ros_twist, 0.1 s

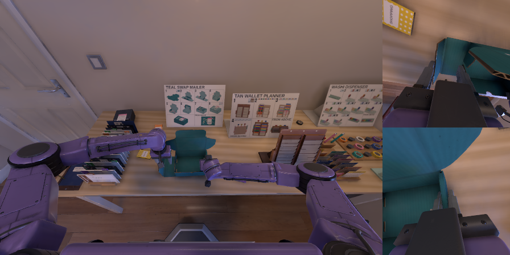R 490 -91 23, 62 1 -78, 5 -100 2, 14. L 462 147 66, 0 -2 -100, 5 -100 2, 56. Base. Head 0 48. Camera 128 -1 714, 67 0 -74, 0 -100 0

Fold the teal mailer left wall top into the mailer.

right_twist: {linear: {x: 0.000, y: 0.000, z: 0.000}, angular: {x: 0.00, y: 0.00, z: 0.00}}
right_gripper: {position: 0.010}
left_twist: {linear: {x: 0.000, y: -0.001, z: -0.030}, angular: {x: 0.09, y: 0.00, z: 0.00}}
left_gripper: {position: 0.056}
cmd_vel: {linear: {x: 0.000, y: 0.000}, angular: {z: 0.00}}
head: {pan: 0.00, tilt: 0.00}
